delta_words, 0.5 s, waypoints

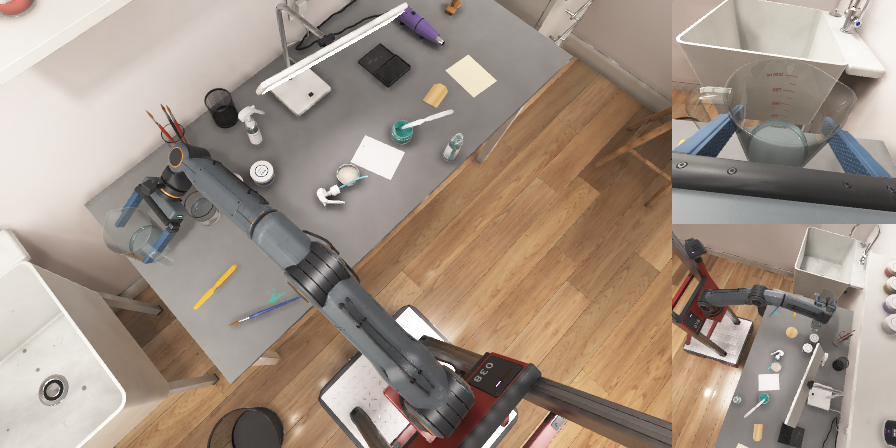R -529 1016 298, -64 51 -57, -67 0 74, 120. Camera 1906, -1 95 32, 100 1 0

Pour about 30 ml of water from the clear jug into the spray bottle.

R right 10 up 45 near 6 tipaway 0 close 6
